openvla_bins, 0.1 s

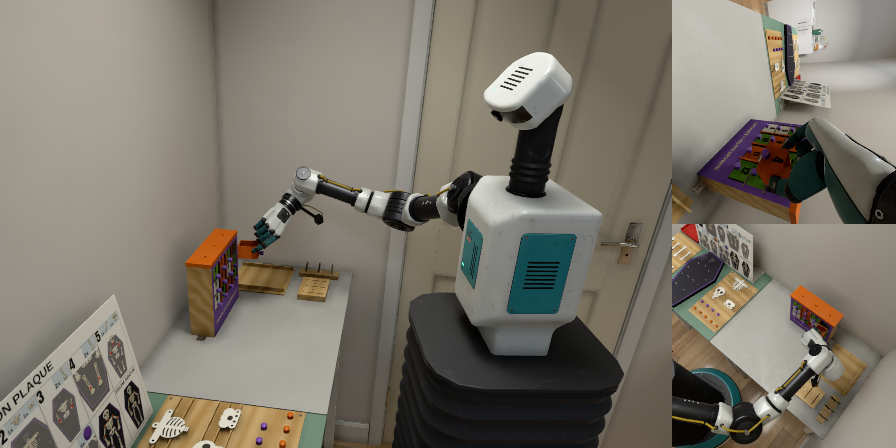R -234 63 1441, -75 61 24, 2 39 -92, 24, tips 15 20 124, 15 73 125, 6 45 63, -10 43 56, -22 42 51. Base. Camera 831, 5 -92 -39

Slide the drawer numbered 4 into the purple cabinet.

126 128 128 128 127 128 23 128 128 128 128 128 128 128 128 128 128 128 128 128 128 128 128 128 128
